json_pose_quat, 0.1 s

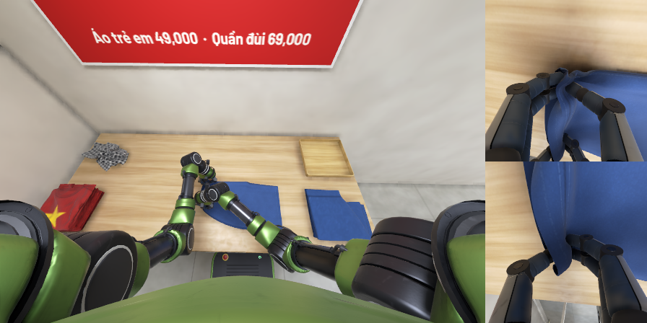R 376 209 841, 1 15 -99, -4 -99 -15, 0, tips 0 -8 141, 12 8 144, -12 9 144. L 516 208 840, 0 15 -99, -3 -99 -15, 1, tips 0 7 141, 12 -11 145, -12 -11 144. Base. Head 0 57. Camera 103 1 1719, 54 0 -84, 0 -100 0
{"right": {"position": [0.376, 0.209, 0.841], "rotation": [0.077, -0.997, 0.018, -0.003], "gripper": 0.000, "thumb": [0.000, -0.008, 0.141], "index": [0.012, 0.008, 0.144], "middle": [-0.012, 0.009, 0.144]}, "left": {"position": [0.516, 0.208, 0.840], "rotation": [0.076, -0.997, 0.016, 0.001], "gripper": 0.001, "thumb": [0.000, 0.007, 0.141], "index": [0.012, -0.011, 0.145], "middle": [-0.012, -0.011, 0.144]}, "base": [0.000, 0.000, 0.000], "head": [0.000, 1.001]}

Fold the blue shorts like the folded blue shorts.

{"right": {"position": [0.376, 0.198, 0.852], "rotation": [0.094, -0.995, 0.014, -0.004], "thumb": [0.000, 0.013, 0.129], "index": [0.012, -0.010, 0.135], "middle": [-0.012, -0.010, 0.135]}, "left": {"position": [0.516, 0.197, 0.851], "rotation": [0.093, -0.996, 0.014, 0.000], "gripper": 0.000, "thumb": [0.000, -0.013, 0.129], "index": [0.012, 0.008, 0.135], "middle": [-0.012, 0.008, 0.136]}}
